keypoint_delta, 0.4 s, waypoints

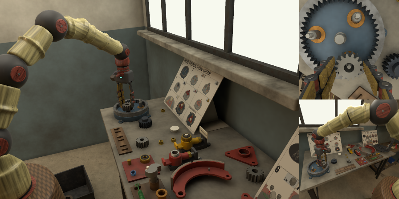R -165 535 1240, -1 100 -1, 86 0 -52, 57. Camera 1432, -3 39 92, 100 8 0

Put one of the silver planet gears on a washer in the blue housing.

R500510500510500495492500505
